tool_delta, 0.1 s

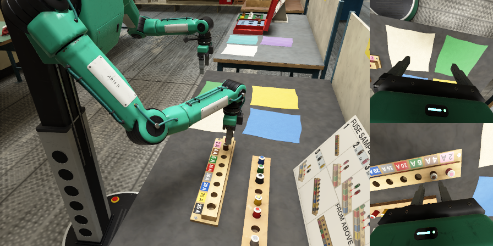R 160 656 908, 0 100 0, 27 0 96, 37. L 85 534 1358, 1 100 0, 27 0 96, 110. Base. Camera 1555, -1 54 84, 100 3 0

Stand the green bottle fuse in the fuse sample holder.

R474484496500500500500 L500500500
